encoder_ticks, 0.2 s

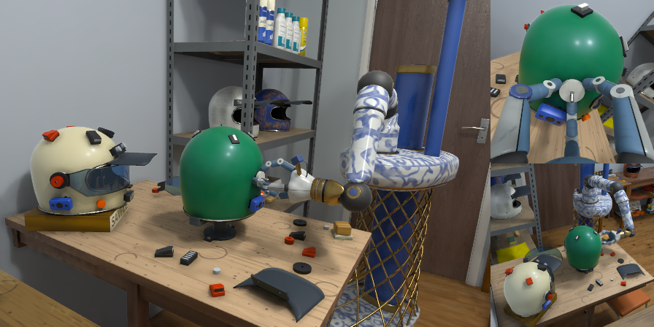R joints -25 75 1 73 94 -93 58, 630 -8 194, 34 -94 0, -94 -34 1, 37, tips 0 -27 146, 23 13 145, -23 12 145. Torso joints 589. Base. Camera 1253 650 429, -63 -74 -21, -77 64 5
1769,2904,2060,2881,3114,987,2708,37,0,-27,146,23,13,145,-23,12,145,589,0,0,2048

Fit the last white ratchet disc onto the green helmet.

1770,2904,2060,2880,3114,988,2707,38,0,-28,146,24,14,144,-24,13,145,589,0,0,2048
